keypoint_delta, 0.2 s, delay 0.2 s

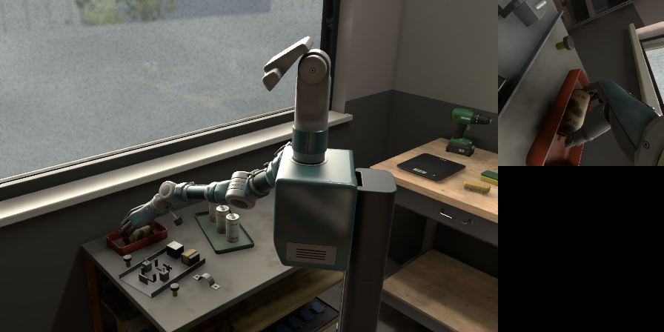R -396 937 1548, -30 85 44, -81 1 -58, 96, tips 13 -11 123, 21 103 125, 4 100 125, -12 97 121, -27 96 107. Base. Camera 1800, 0 39 92, 100 -1 0

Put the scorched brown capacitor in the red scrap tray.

R500499501489500492511499507t503535504i499481504m500486500r500500500l500502499 B500500500
